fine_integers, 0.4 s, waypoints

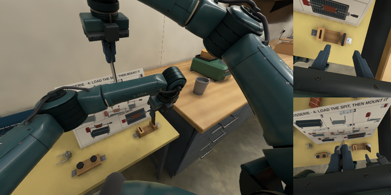R 497 5 391, 29 9 -95, 34 -94 1, 5. L 434 -156 154, 31 8 -95, 27 -96 1, 50. Base. Head -15 38. Camera 113 -22 508, 76 -20 -62, -25 -97 0
49662,482,39120,-30185,-5260,-4672,488,43423,-15596,15437,-30383,-4159,-4925,5034,0,0,0,-2544,6666

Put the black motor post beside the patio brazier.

49619,500,39153,-30180,-5262,-4683,0,44518,-15454,15273,-30191,-4633,-4763,5034,4,1,0,-2544,6666
